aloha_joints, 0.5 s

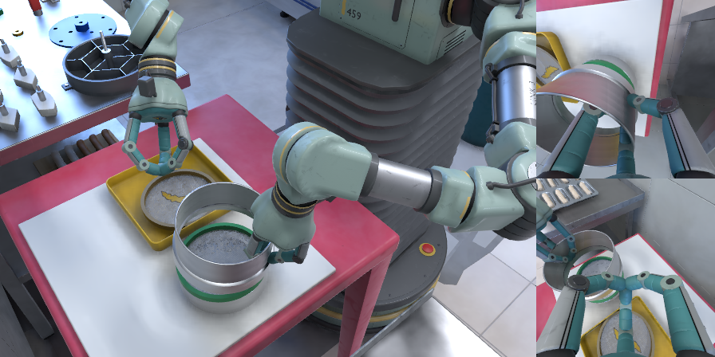R joints 96 34 -101 104 -125 40 -35, 611 -8 912, 51 60 -62, 46 -79 -39, 0, tips 0 -8 133, 7 3 134, -7 4 134. L joints 73 38 -65 94 -133 109 129, 555 171 825, 9 -25 -96, -36 89 -27, 0, tips 0 10 144, 5 -2 145, -5 -1 145. Torso joints 247. Base. Camera 861 498 1457, -48 -50 -72, -72 69 0
[1.270, 0.667, -1.139, 1.638, -2.327, 1.900, 2.244, 0.00, 0.000, 0.010, 0.144, 0.005, -0.002, 0.145, -0.005, -0.001, 0.145, 1.675, 0.594, -1.759, 1.807, -2.173, 0.693, -0.615, 0.00, 0.000, -0.008, 0.133, 0.007, 0.003, 0.134, -0.007, 0.004, 0.134, 0.247, 0.000, 0.000, 0.000]

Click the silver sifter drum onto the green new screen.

[1.224, 0.666, -1.137, 1.633, -2.340, 1.857, 2.251, 0.33, 0.000, -0.019, 0.123, -0.032, 0.019, 0.103, 0.033, 0.019, 0.102, 1.656, 0.565, -1.753, 1.796, -2.214, 0.701, -0.584, 0.00, 0.000, -0.004, 0.131, 0.002, 0.001, 0.131, -0.002, 0.001, 0.130, 0.247, 0.000, 0.000, 0.000]
